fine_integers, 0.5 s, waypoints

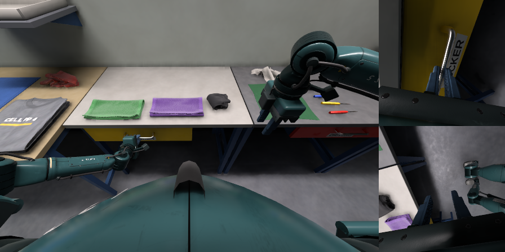R 377 -230 994, 1 0 -100, -100 1 -1, 40. L 529 278 703, 87 0 -50, -50 -1 -87, 12. Base. Head 0 50. Camera 107 0 1310, 64 0 -77, 0 -100 0
37702,-22976,99448,-22083,22279,-135,3988,52912,27755,70348,-15879,15731,-9160,1173,0,0,0,-7,8721

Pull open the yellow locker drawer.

37651,-23015,99479,-22078,22274,-140,3988,51491,27751,70546,-15859,15713,-9162,8,27,10,-1,-7,8712
